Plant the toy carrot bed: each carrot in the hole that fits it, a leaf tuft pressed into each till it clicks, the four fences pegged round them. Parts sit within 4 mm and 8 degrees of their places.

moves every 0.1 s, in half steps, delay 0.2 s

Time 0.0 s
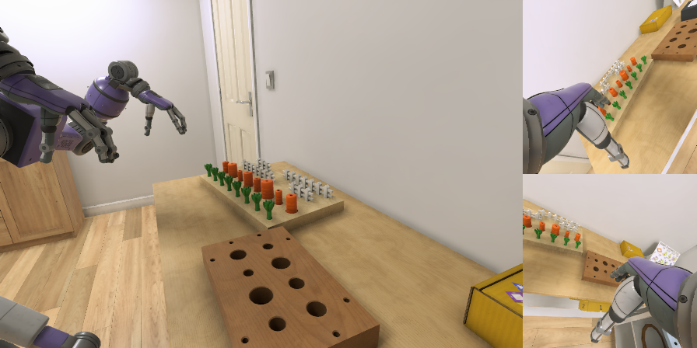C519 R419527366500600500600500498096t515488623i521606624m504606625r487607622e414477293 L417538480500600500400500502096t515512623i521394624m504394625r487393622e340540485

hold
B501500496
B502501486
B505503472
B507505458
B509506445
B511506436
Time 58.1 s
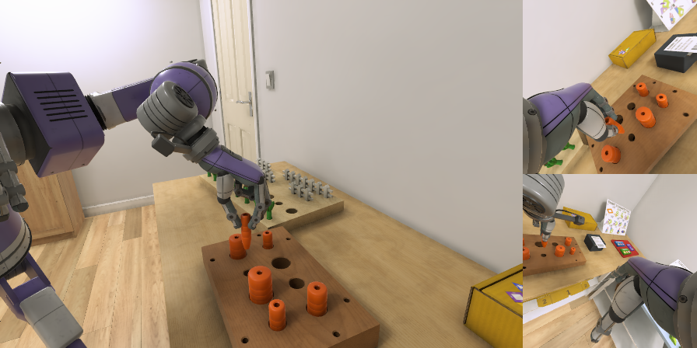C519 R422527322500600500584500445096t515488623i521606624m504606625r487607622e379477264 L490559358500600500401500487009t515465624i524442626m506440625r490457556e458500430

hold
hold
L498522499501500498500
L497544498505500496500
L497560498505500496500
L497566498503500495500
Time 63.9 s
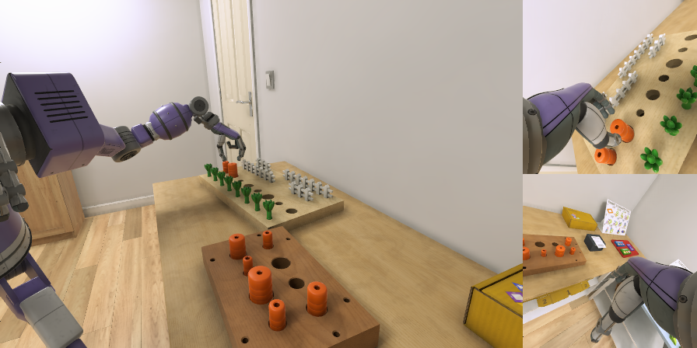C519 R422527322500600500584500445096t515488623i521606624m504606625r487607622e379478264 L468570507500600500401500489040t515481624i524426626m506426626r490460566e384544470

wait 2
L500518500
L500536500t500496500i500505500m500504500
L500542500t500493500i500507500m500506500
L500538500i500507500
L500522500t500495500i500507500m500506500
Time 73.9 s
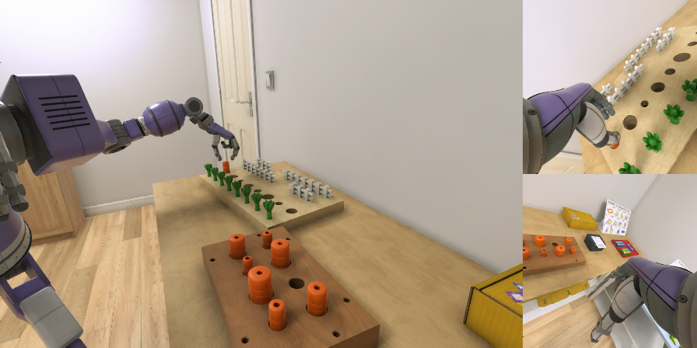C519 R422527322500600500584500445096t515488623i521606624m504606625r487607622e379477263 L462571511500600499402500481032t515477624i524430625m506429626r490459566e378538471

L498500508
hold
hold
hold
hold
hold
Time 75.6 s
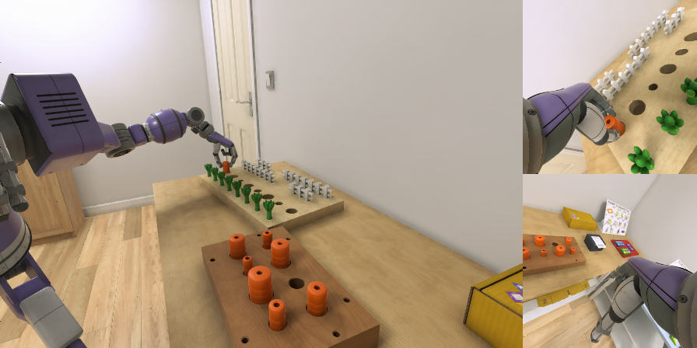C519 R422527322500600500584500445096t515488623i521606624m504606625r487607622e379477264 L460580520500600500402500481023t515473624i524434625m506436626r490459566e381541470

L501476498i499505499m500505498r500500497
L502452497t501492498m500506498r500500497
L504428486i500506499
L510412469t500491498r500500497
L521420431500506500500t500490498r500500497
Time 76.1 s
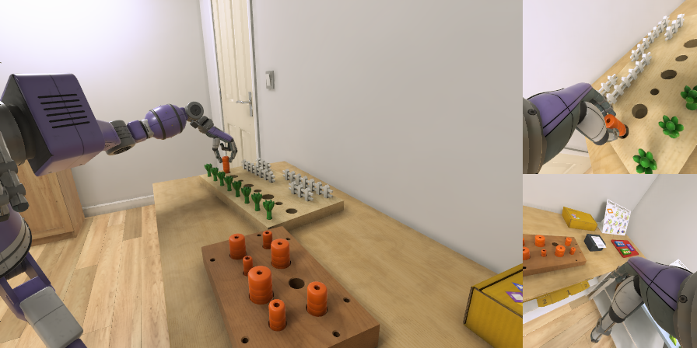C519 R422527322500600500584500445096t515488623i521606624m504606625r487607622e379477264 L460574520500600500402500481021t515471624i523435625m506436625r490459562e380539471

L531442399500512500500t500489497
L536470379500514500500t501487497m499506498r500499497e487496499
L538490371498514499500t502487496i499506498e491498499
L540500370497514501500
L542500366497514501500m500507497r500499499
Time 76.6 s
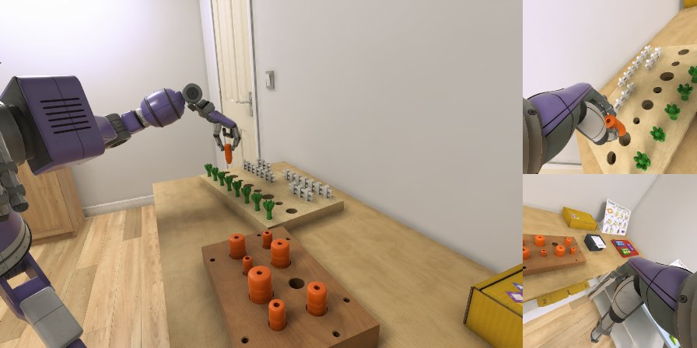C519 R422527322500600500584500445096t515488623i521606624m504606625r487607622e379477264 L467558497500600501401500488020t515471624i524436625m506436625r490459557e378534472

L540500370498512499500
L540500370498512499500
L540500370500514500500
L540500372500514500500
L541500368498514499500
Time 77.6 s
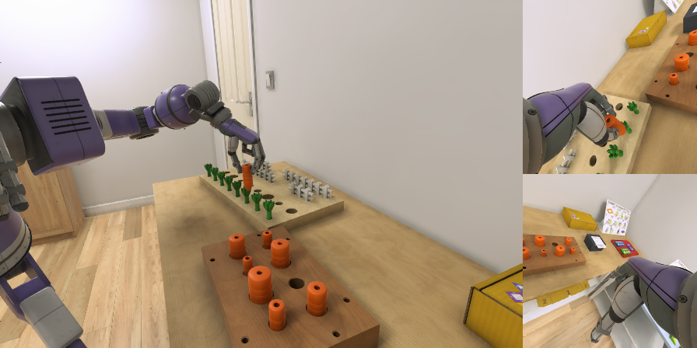C519 R422527322500600500584500445096t515488623i521606624m504606625r487607622e379477264 L488558426500600500401500513020t516471624i524436625m506436625r490458556e402529473

L540498370498514499500
L538498371500512500500
L540498370500512500500
L541500368498514499500
L539500374498514499500
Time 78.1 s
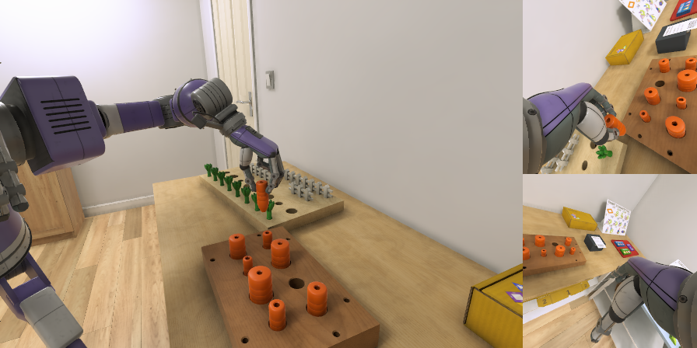C519 R422527322500600500584500445096t515488623i521606624m504606625r487607622e379477264 L499558392500600501403500524020t516471624i524436625m506436625r490458556e431520462

L537498373498514499500e584474408
L536498384498512499500e568482411
L531500399498510499500e554488418
L523498427498506499500
L515500448500506500500t500488497i498507498r500499500
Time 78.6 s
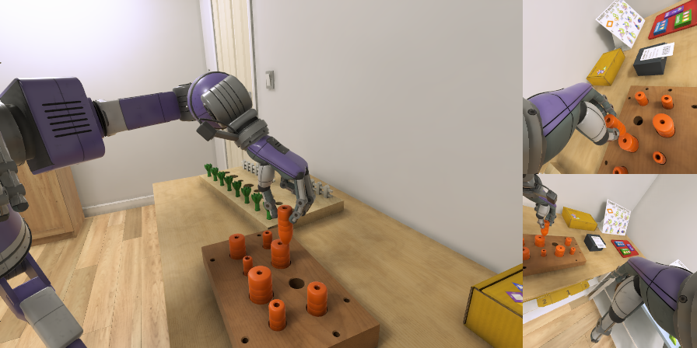C519 R422527322500600500584500445096t515488623i521606624m504606625r487607622e379477264 L509558359500600500407500536020t516471624i524436625m506436625r490458556e455512439

L508498475
hold
L499500502499500497500
L499500502
hold
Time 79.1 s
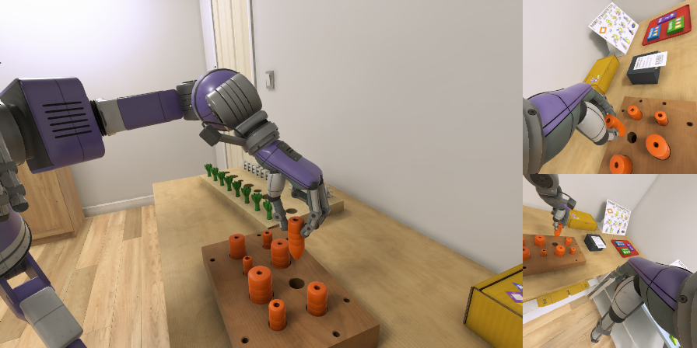C519 R422527322500600500584500445096t515488623i521606624m504606625r487607622e379477264 L512558349500600500408500539020t515471624i523436625m506437625r490457556e460511429

hold
hold
L501522503497500501500
L501544503495500504500
L501562503495500504500
L502564501496500502500
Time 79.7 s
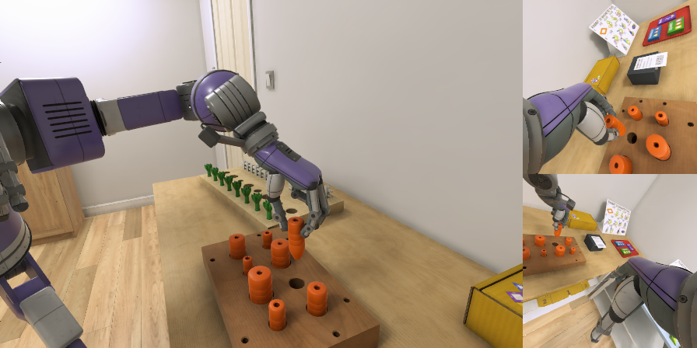C519 R422527322500600500584500445096t515488623i521606624m504606625r487607622e379477264 L512559349500600499408501539020t515471624i523436625m506437625r490457556e460511430

L499562502497500501500
L500552500
L500544500e502500497
L500538500e503492495
L500522500
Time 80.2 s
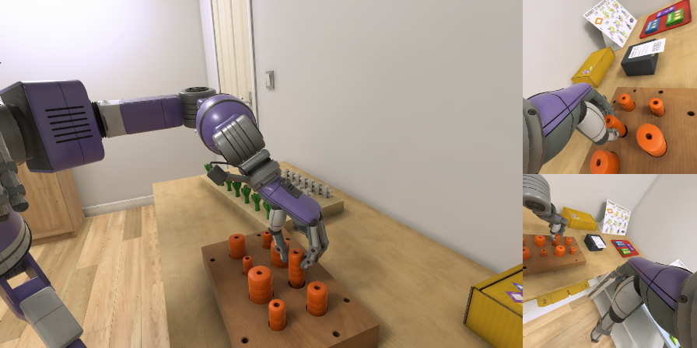C519 R422527322500600500584500445096t515488623i521606624m504606625r487607622e379477264 L512575350498600497408500539020t515471624i523436625m506437625r490457556e460516430

hold
hold
hold
Lt500490498i499505499m500504499
Lt500497500i500502500m500501500
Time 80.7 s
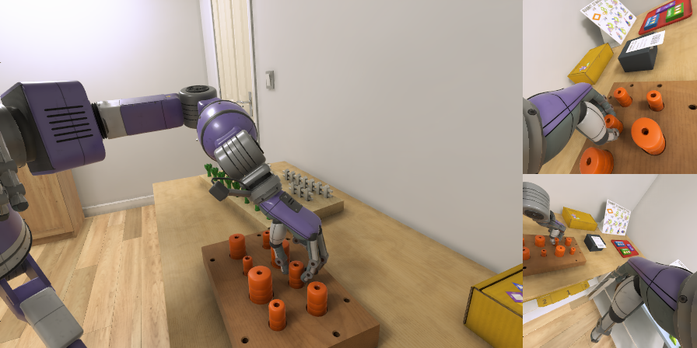C519 R422527322500600500584500445096t515488623i521606624m504606625r487607622e379478264 L512580350498600496408500539020t515471624i523436625m506437625r490457556e461515429

Lt500501500i500499500m500499500
Lt500501500i500499500m500499500
Lt500502500i500498500m500498500
Lt500502500i500497500m500498500
Lt500503500i500497500m500497500
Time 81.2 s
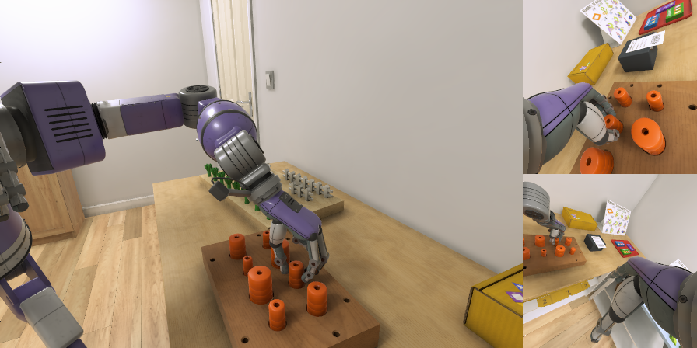C519 R422527322500600500584500445096t515488623i521606624m504606625r487607622e379478264 L512580350498600496408500539023t515473624i524434625m506435625r490457556e461515429

Lm500497500r500501502
Li500498500m500497500r500501505
Lr500501505
Lr500501505
Lm500499500r500501505
L500496500r500501504
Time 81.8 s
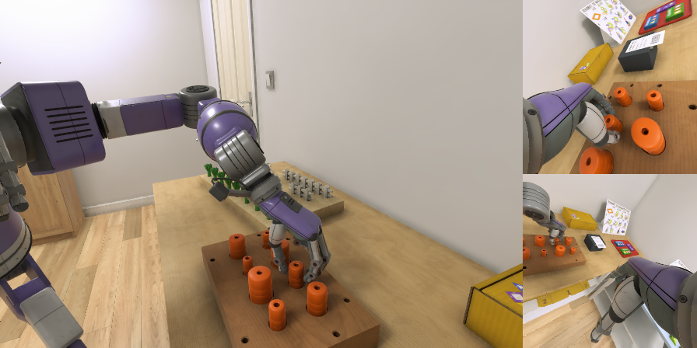C519 R422527322500600500584500445096t515488623i521606624m504606625r487607622e379478264 L512580350498600496408500539030t515476624i524431625m506431625r490458559e461515429

L500480500r500501503
L499460502t500503500i500498500m500498500
L499438506
L497428520i500498500
L491454560502502501500
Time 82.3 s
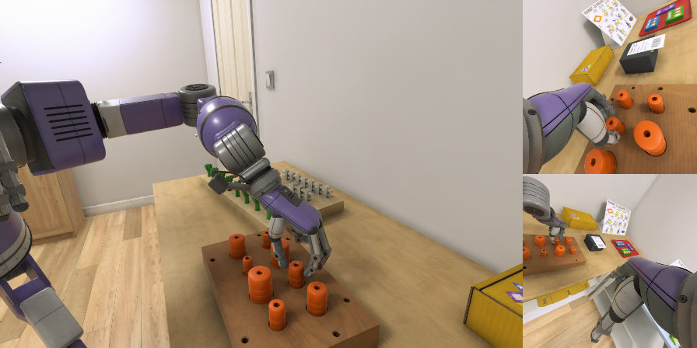C519 R422527322500600500584500445096t515488623i521606624m504606625r487607622e379478264 L512576350499600496408500539032t515476624i524430625m506429625r490459566e460514430

L484488600502504501500
L481508620501506498500
L482512622501506498500
L482512622503506499500
L481510620502506501500
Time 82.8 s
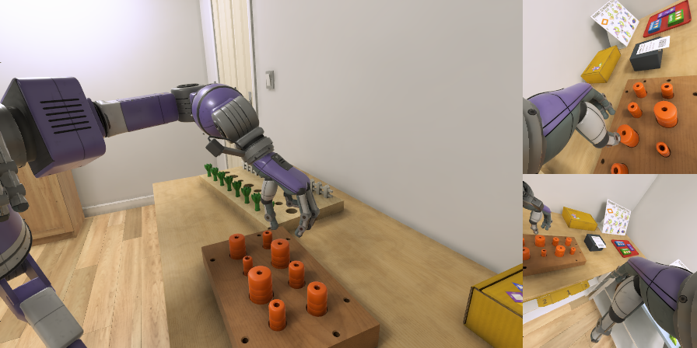C519 R422527322500600500584500445096t515488623i521606624m504606625r487607622e379478263 L509567365499600497409500540036t514479624i524428625m506428625r490460566e450514446

L480512621502504501500
L481510620503504499500e419532552
L483510605503506499500
L487508586
L491504565502502501500
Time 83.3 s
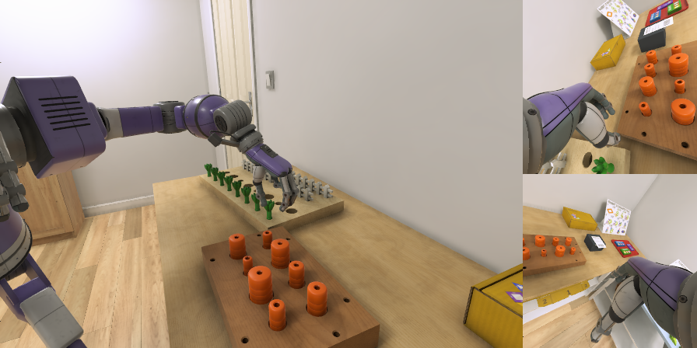C519 R422527322500600500584500445096t515488623i521606624m504606625r487607622e379478263 L504570400500600498411501545036t514479624i524428625m506428625r490460566e428525464

L495504544502502501500
L498502522
hold
L500500500
hold
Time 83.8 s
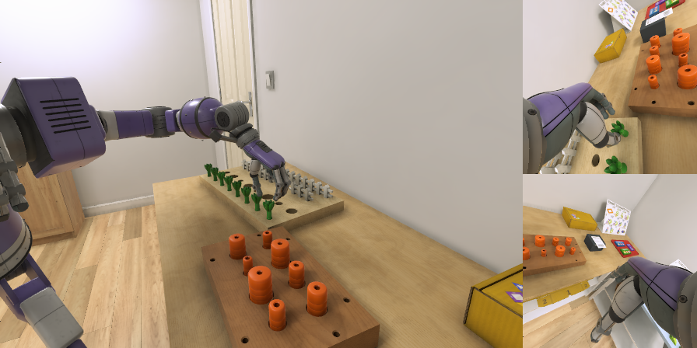C519 R422527322500600500584500445096t515488623i521606624m504606625r487607622e379478264 L501571416500600499412500548036t514479624i524428625m506428625r490460566e418528468

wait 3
L500516500501500498500
L500534500
L500544500
L500546500t501497500i500503500m500503500
L500544500t501494500i500505500m500505500
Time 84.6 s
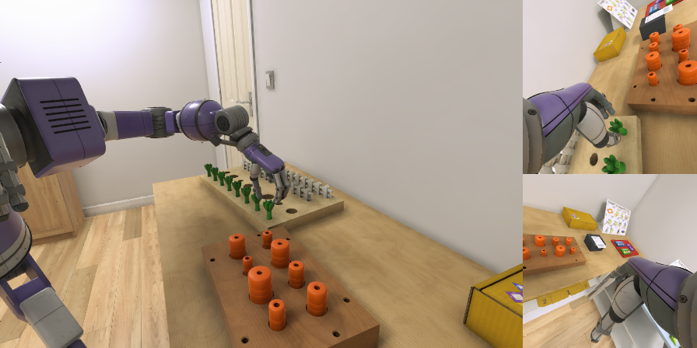C519 R422527322500600500584500445096t515488623i521606624m504606625r487607622e379478264 L501575416500600500412500548036t514479624i524428625m506428625r490460566e418529469

L500536500
L500520500t500495500i500505500m500505500
Lt500496500i500505500m500505500
Lt500496500i500505500m500505500
Lt500496500i500505500m500505500
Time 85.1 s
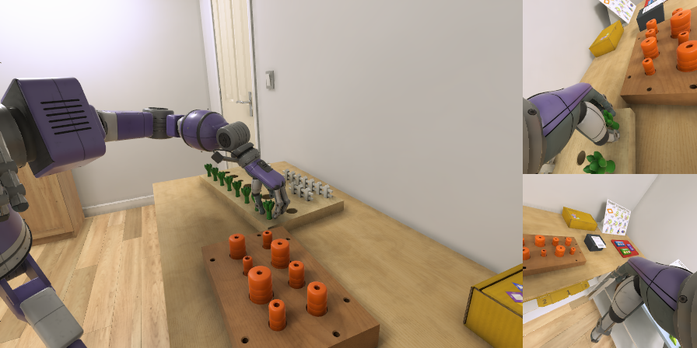C519 R422527322500600500584500445096t515488623i521606624m504606625r487607622e379478264 L501584416500600500412500548025t515473624i524433625m506433625r490460566e418529468

Lt500496500i500505500m500505500
Lt500496500i500505500m500505500
Lt500496500i500505500m500505500
Lt499496500i500505500m500505500
Lt499495500i500506500m500505500
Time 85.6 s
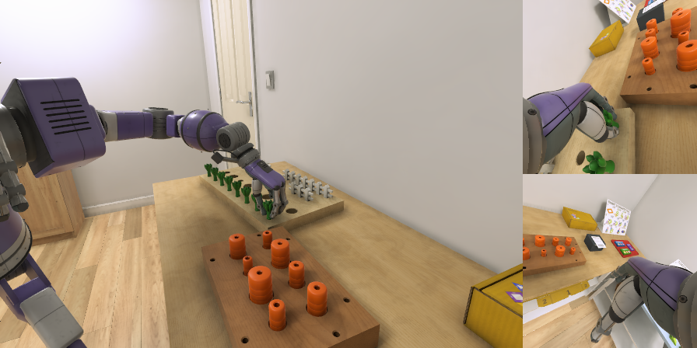C519 R422527322500600500584500445096t515488623i521606624m504606625r487607622e379478264 L501584416500600500412500548012t515468624i524440625m506440625r490460566e418529468

Lt500499500i500502500m500501500
L500496500t501493497i499503498m500502498r500500499
L500478500t502487495i498505497m500504497r500500497
L499454497t502484494i498507497m500506496
L499428483t502486495r500500497
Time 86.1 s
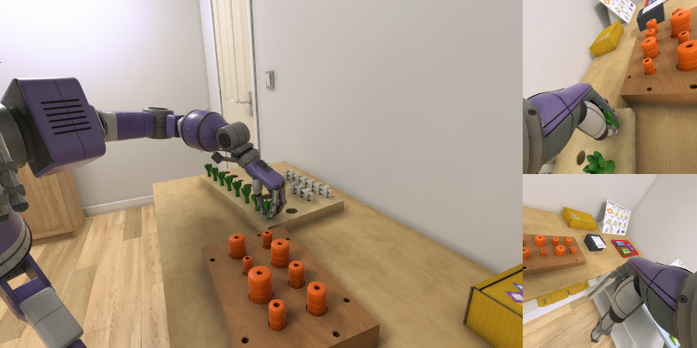C519 R422527322500600500584500445096t515488623i521606624m504606625r487607622e379478264 L501584416500600500412500548006t515466625i524444626m506444626r490460566e418529468

L500416462500502500500t502487496r500500497
L501430437500516500500
L500456418502530501500r500500497
L503480392502536501500
L501496374500538500500r500499497
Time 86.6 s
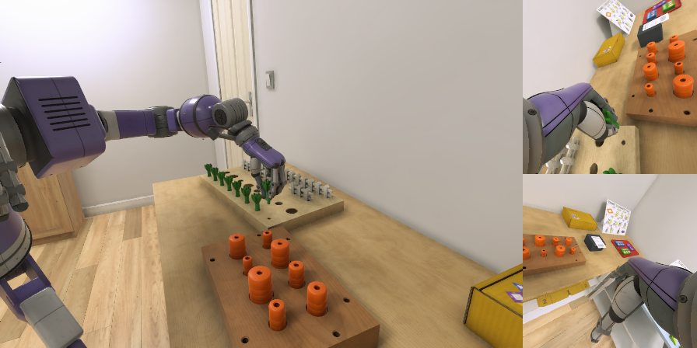C519 R422527322500600500584500445096t515488623i521606624m504606625r487607622e379478264 L501567409501600500414501551004t515464624i524444625m506445625r490460561e422528467

L500500365500540500500
L500502365499538502500
L502502366497538501500m499506498r500499498e580462427
L501502367498538499500e576470417
L501502363498538499500e574478405
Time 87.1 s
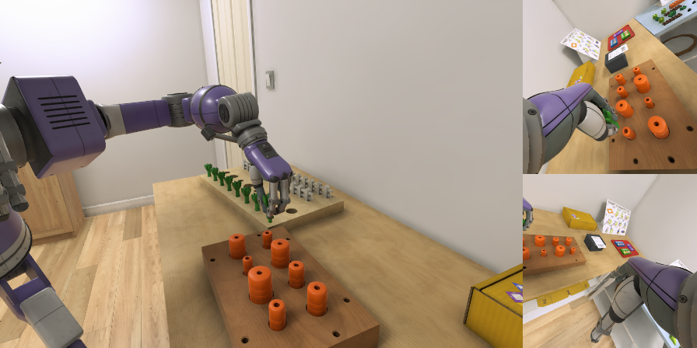C519 R422527322500600500584500445096t515488623i521606624m504606625r487607622e379478264 L501565376500600501437499578004t516464624i524444625m506445625r490459557e442517454

L502502366498536499500
L501502379498534499500
L500500400500528500500
L500500423500522500500
L500500446498514499500
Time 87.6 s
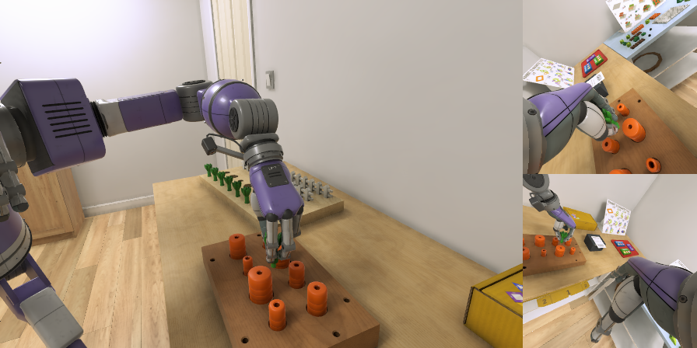C519 R422527322500600500584500445096t515488623i521606624m504606625r487607622e379478264 L502565343500600500465500594004t516464624i524444625m506445625r490458556e460511429

L501500472498508499500
hold
hold
hold
hold
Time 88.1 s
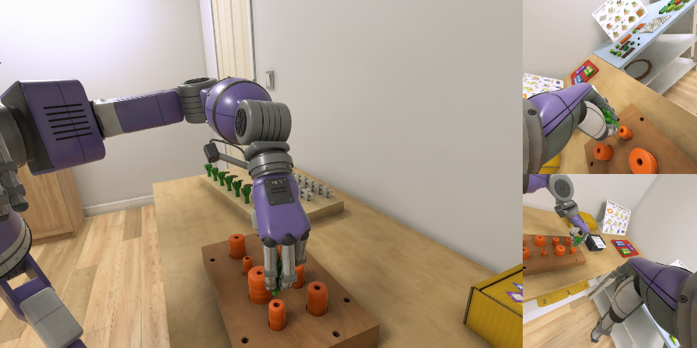C519 R422527322500600500584500445096t515488623i521606624m504606625r487607622e379478264 L502565328500600500479500598004t516464624i524444625m506445625r490458556e465510417

hold
hold
L502516501
L503532502
L502536501
L500528500
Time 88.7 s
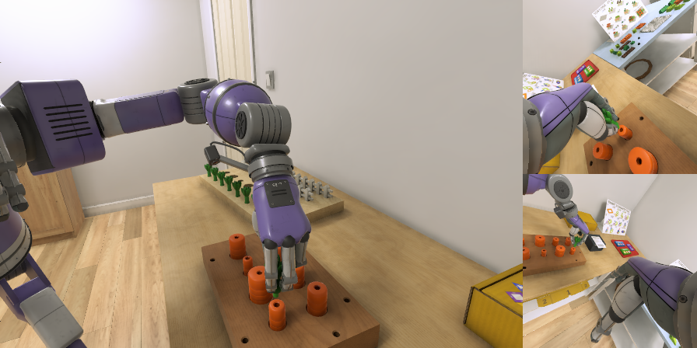C519 R422527322500600500584500445096t515488623i521606624m504606625r487607622e379478264 L502567328500600500479500598004t516464624i524444625m506445625r490458556e465511417

hold
L500504500
L500500500
hold
L500502500t501485495i498509497m500506497r499499500
L500510500t501481493i497511496m500508496
L500518500
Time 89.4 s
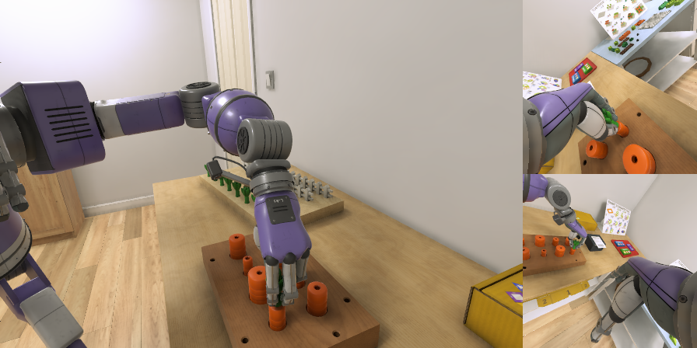C519 R422527322500600500584500445096t515488623i521606624m504606625r487607622e379478264 L502572328500600500479500598004t516464624i524444625m506445625r490458556e465513417

L501522503t502480493i497512496m500509496
L501530503i498511495m500508496
L501538503
L500544504
hold
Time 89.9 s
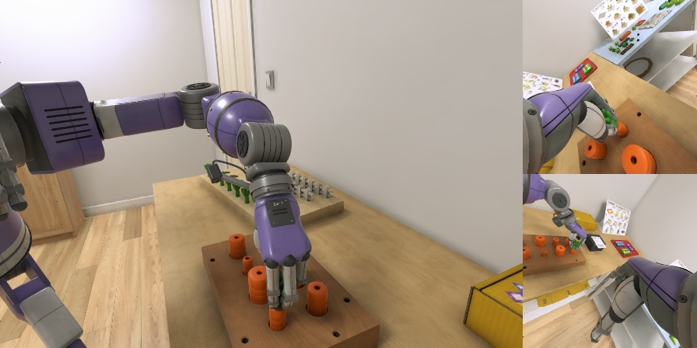C519 R421527322500600500584500445096t515488623i521606624m504606625r487607622e379478264 L502573328501600499479501598003t515464624i523445625m506446624r489457556e465514417

L499534506
L499520506
L499506506
L500494504
L498484503
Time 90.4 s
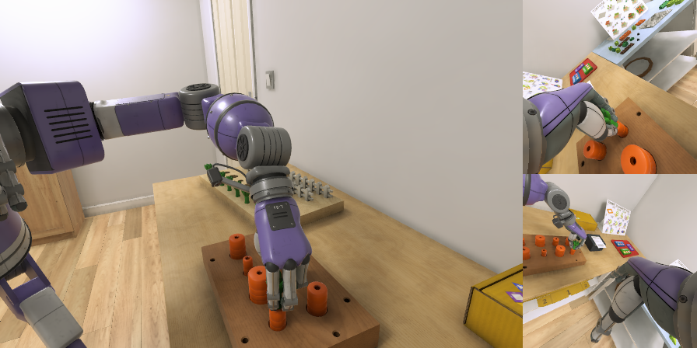C519 R421527322500600500584500445096t515488623i521606624m504606625r487607622e379478264 L502574328501600498479502598003t514465624i524447624m506447623r489457556e465514417

L499482502t503480492m499509496
hold
hold
hold
hold
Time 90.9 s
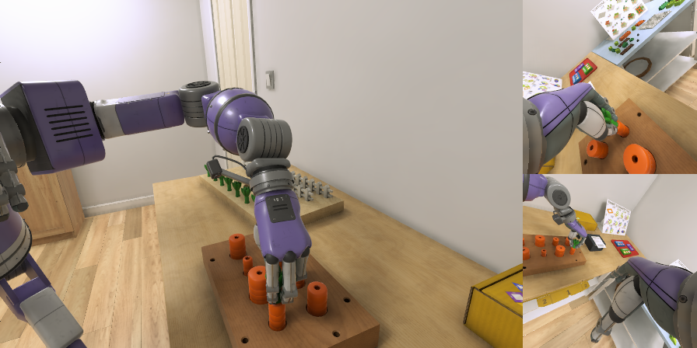C519 R422527322500600500584500445096t515488623i521606624m504606625r487607622e379478264 L502572328500600500479500598002t514463624i524445625m506447624r489457556e465512417

hold
hold
L500508500
L497516501t502485495i498509497m500505497
L497514501t501495498i499503499m500502499
Lt500501500i500499500m500499500
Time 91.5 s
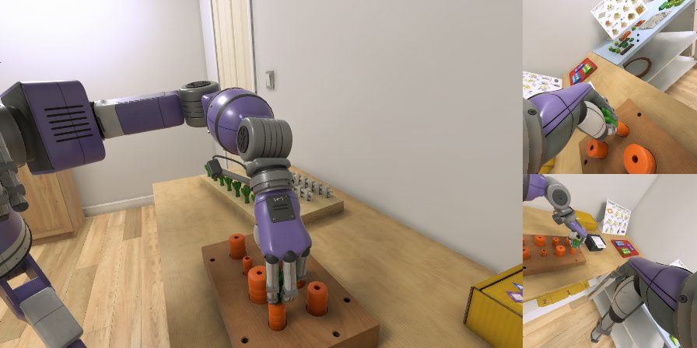C519 R422527322500600500584500445096t515488623i521606624m504606625r487607622e379478264 L502572328500600500479500598002t514463624i524445625m506448624r489457556e465513417

Lt500501500i500499500m500499500
Lt500501500i500498500m500498500
Lt500502500i500498500m500497500
Lt500506500i500495500m500492501r500501502
Lt500511500i500488500m500484501r500501505
